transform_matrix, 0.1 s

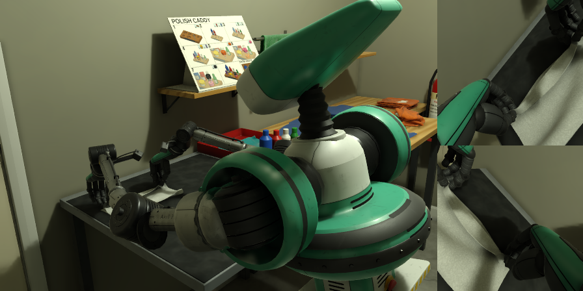R 743 -116 829, 2 0 -100, 97 25 1, 0, tips 16 47 121, 20 61 126, 4 58 125, -13 53 122, -27 55 109. L 756 87 829, 2 0 -100, -93 37 -2, 0, tips 16 -47 121, 20 -58 125, 4 -56 123, -12 -54 122, -28 -56 109. Base. Camera -290 663 1365, 66 -68 -30, -73 -69 -3
right matrix: -0.253 0.967 0.015 0.743 0.968 0.253 0.000 -0.116 -0.004 0.015 -1.000 0.829; gripper: 0.000; thumb: 0.016 0.047 0.121; index: 0.020 0.061 0.126; middle: 0.004 0.058 0.125; ring: -0.013 0.053 0.122; little: -0.027 0.055 0.109
left matrix: -0.366 -0.930 0.020 0.756 -0.930 0.366 -0.005 0.087 -0.003 -0.021 -1.000 0.829; gripper: 0.000; thumb: 0.016 -0.047 0.121; index: 0.020 -0.058 0.125; middle: 0.004 -0.056 0.123; ring: -0.012 -0.054 0.122; little: -0.028 -0.056 0.109
base: 0.000 0.000 0.000

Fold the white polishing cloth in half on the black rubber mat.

right matrix: -0.261 0.965 0.015 0.743 0.965 0.261 0.000 -0.116 -0.004 0.014 -1.000 0.830; thumb: 0.019 0.065 0.112; index: 0.020 0.043 0.119; middle: 0.004 0.052 0.122
left matrix: -0.375 -0.927 0.020 0.754 -0.927 0.375 -0.005 0.087 -0.003 -0.020 -1.000 0.830; thumb: 0.018 -0.062 0.112; index: 0.020 -0.045 0.119; middle: 0.005 -0.054 0.123
